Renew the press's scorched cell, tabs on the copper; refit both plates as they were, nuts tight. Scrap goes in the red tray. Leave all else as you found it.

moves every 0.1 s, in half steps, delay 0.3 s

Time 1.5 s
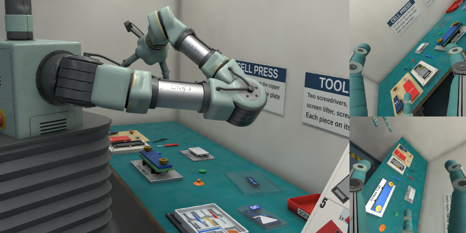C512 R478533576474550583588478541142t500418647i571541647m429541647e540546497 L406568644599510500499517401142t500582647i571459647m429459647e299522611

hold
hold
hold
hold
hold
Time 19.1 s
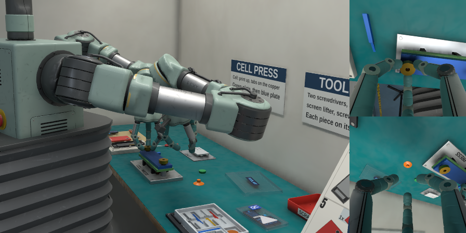C512 R510588554524592530455484588039t500472646i524513646m476513646e540552486 L478606609500600500591500460025t500520646i518490646m483490645e416523633

L496494501500348500500
L496494501500348500500
L496494501500350500500
L496496501500350500500
L496496501500350500500
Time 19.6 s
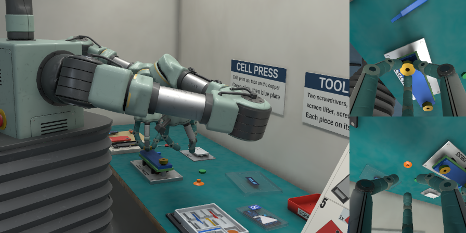C512 R510588554524592530455484588039t500472646i524513646m476513646e540552486 L479606609500600500581500559024t500520645i518490645m483490645e415528634

L496496501500348500500
L494496500500348500500
L496494498500348500500
L496496498500378500500t500497499i495503498m504503498
L496496498500428500500t500501500i499500500m500501500
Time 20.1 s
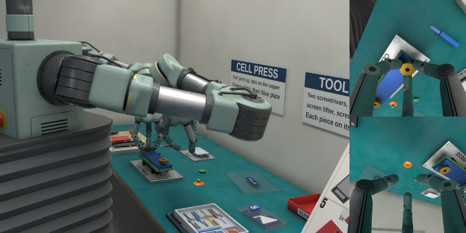C512 R510588554524592530455484588039t500472646i524513646m476513646e540552486 L479606609500600500490500600024t500520645i518490645m483490645e414533635

L496496498500496500500t500501500i501499500m499499500
L496496498500562500500t500503500i502499500m498499500
L496498498500610500500m498499500
L497498500500636500500
L497498500500646500500i501500500
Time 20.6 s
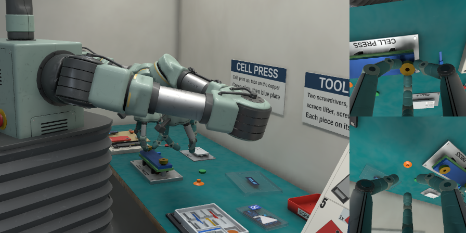C512 R510588554524592530455484588039t500472646i524513646m476513646e540552486 L479606609500600500428500569027t500521646i519489646m481489646e413538635

L497498500500648500500t500501500i502499500m499499500
L497498500500648500500t500502500m498499500
L497498500500648500500t500502501
L497498500500648500500t500502501i501499501m499499501
L497496500502648499500i501499501m499499501
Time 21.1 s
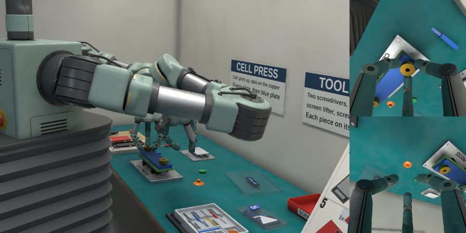C512 R510588554524592530455484588039t500472646i524513646m476513646e540552486 L478606609500600500506500600031t500523646i520489646m479488646e414532635

L497496500502648499500
L497496500500650500500t500501500
L497498500500650500500
L497498500500650500500
L497498500500648500500
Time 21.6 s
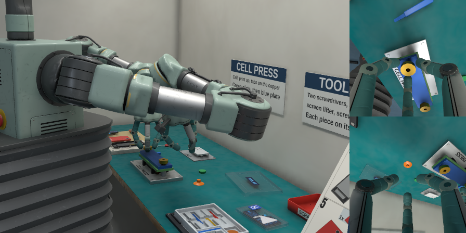C512 R510588554524592530455484588039t500472646i524513646m476513646e540552486 L478606609500600500589500546036t500526646i523487647m477487647e415527634

L499498498500648500500
L497496500500648500500
L497496500502648499500
L497498500500648500500
L497498500500650500500
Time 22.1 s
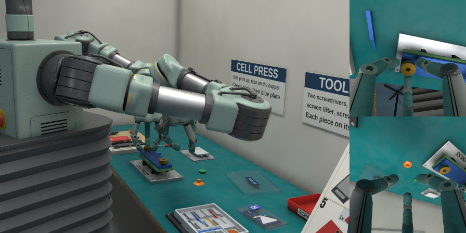C512 R510588554524592530455484588039t500472646i524513646m476513646e540552486 L478606609500600500585500447037t500527646i523487647m477487647e416522632

L497498500500650500500t500492500i492504500m508504500
L497496500500650500500t500499500i497502499m502501499
L496498498500624500500t500495498i493504497m507504497
L497498500500580500500t500495500i499501500m505503500
Lt500496500i501501500m502502501
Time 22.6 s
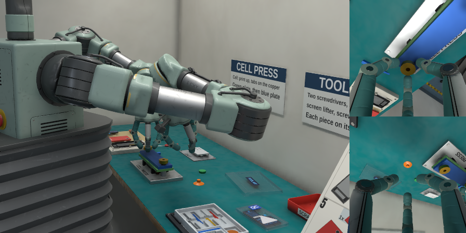C512 R510588554524592530455484588039t500472646i524513646m476513646e540552486 L478606609500600500498500400034t500525647i521488647m478487647e417519631

L496496498t500501500i499502499m499500500
L497498500t500498498i493504497m505502497
Lt500495497i490505496m508504495
L497498500500492500500t500498499i495503498m503502498
L497496500500454500500t500497499i495503498m504502498
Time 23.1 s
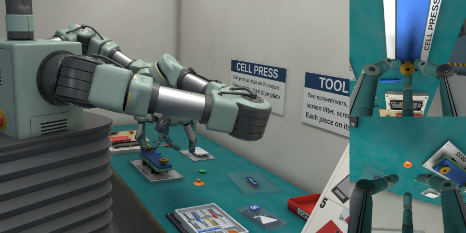C512 R510588554524592530455483588039t500472646i524513646m476513646e540552486 L478606609500600500446500416027t500522647i519489647m482490647e418517631

L496496498500410500500t500496498i494503497m505503497
L497496500499374498500t500495498i492503497m506503497
L497496500499358498500m506504497
L497496500500352500500
L497496500500350500500
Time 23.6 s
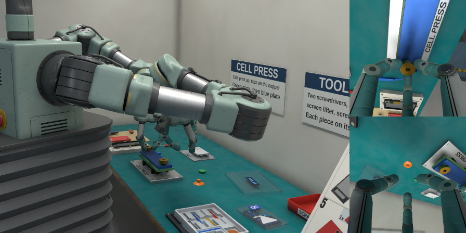C512 R510588554524592530455484588039t500472646i524513646m476513646e540552486 L478606609500600500463500407025t500522646i518490646m483490645e418518631

L497496500500348500500i492503496
L497496500500348500500
L497496500500348500500t500494498i490504496m508505497
L497496500500350500500t500493497i489505495m509505496
L497496500500350500500t500494498i491504497m508505497
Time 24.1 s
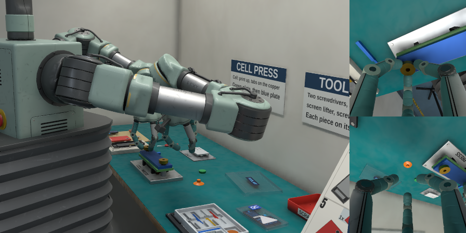C512 R510588554524592530455484588039t500472646i524513646m476513646e540552486 L478606609500600500559500419025t500521646i518490646m483490645e417521632

L497496500500350500500i490504496m509505496
L497496500500348500500i491503496m508505496
L497496500500348500500t500496498i492503497m506504497
L497496500500350500500t500494498i491503496m508505496
L497496500500350500500t500496498i492503497m507504497
